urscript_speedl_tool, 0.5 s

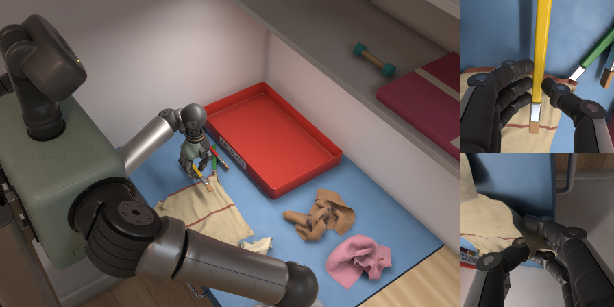R -114 1317 869, -12 81 57, -86 20 -46, 0, tips 0 -4 142, 23 -8 143, 0 9 150, -23 -7 143. L -103 1289 1149, 0 100 0, 87 0 50, 9, tips 0 14 145, 23 -13 147, 0 -12 147, -23 -12 146. Base. Camera 1349, 0 73 69, 100 -1 0

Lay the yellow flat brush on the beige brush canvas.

speedl(in_tool([0.000, 0.000, 0.000, 0.00, 0.00, 0.00]), a=5) # right
rq_move(255) # right
set_thumb([0.000, 0.000, 0.000]) # right
set_index([0.000, 0.000, 0.000]) # right
set_middle([0.000, 0.000, 0.000]) # right
set_ring([0.000, 0.000, 0.000]) # right
speedl(in_tool([-0.128, -0.034, 0.008, 0.00, 0.00, -0.01]), a=5) # left
rq_move(255) # left
set_thumb([0.000, 0.000, 0.000]) # left
set_index([0.000, 0.000, 0.000]) # left
set_middle([0.000, 0.000, 0.000]) # left
set_ring([0.000, 0.000, 0.000]) # left
set_base([0.000, 0.000, 0.000])
